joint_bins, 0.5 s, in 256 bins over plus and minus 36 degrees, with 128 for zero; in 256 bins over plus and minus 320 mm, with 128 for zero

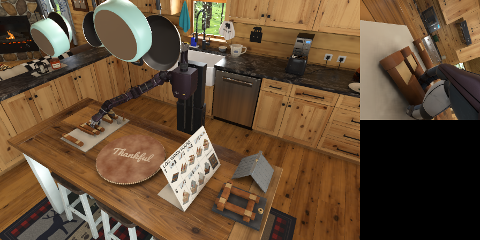R joints 33 51 -17 63 36 -42 -7, 573 -520 951, 19 -37 -91, 97 -5 22, 39, tips 13 13 105, 20 65 105, 5 65 106, -9 34 55, -18 32 50. Torso joints 732. Base. Camera 1570 772 2043, -72 -38 -58, -46 89 -1

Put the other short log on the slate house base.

128 128 128 128 128 128 128 55 128 130 128 128 126 128 128 126 128 128 128 128 128 128 128 128 128 128 128
